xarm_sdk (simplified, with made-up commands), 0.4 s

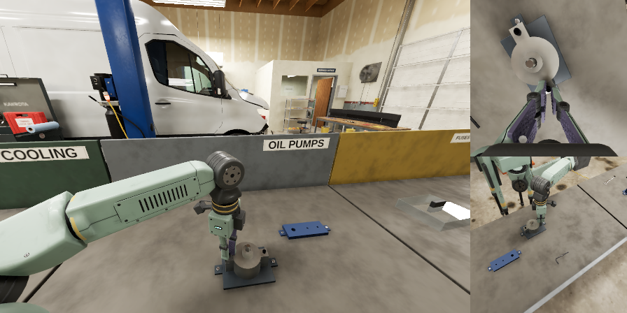R 558 -48 72, 0 0 -100, -87 49 0, 8. Base. Camera 248 -16 464, 92 -16 -35, -17 -98 0
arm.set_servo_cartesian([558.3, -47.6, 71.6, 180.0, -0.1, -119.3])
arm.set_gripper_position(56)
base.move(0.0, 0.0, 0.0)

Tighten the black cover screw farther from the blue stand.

arm.set_servo_cartesian([560.0, -48.9, 71.6, 180.0, 0.0, -143.9])
arm.set_gripper_position(0)
base.move(-0.1, 0.0, 0.0)
